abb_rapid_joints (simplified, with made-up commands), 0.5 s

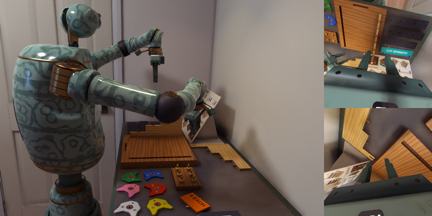R joints 80 28 -79 88 103 -85 131, 546 -69 148, 19 33 -92, -71 -60 -36, 38. L joints 115 41 -87 109 152 -122 101, 414 161 339, 2 -3 -100, 20 98 -2, 40. Torso joints 393. Base. Camera 131 -1051 504, 25 94 -24, 97 -25 2
T_ROB_R: MoveAbsJ [80.4,28.4,-78.7,88.1,102.8,-85.0,131.2], v10, fine, tool0;
T_ROB_R: g_MoveTo 37.9;
T_ROB_L: MoveAbsJ [115.1,40.9,-86.6,108.7,151.9,-122.3,101.1], v10, fine, tool0;
T_ROB_L: g_MoveTo 39.5;
Set_torso [393.2];
Set_base [0.0,0.0,0.0];

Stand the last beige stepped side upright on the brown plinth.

T_ROB_R: MoveAbsJ [81.2,4.3,-88.4,67.7,89.9,-91.8,110.9], v200, fine, tool0;
T_ROB_L: MoveAbsJ [103.3,56.3,-80.6,122.0,140.4,-115.3,88.3], v200, fine, tool0;
Set_base [0.0,-0.1,0.0];
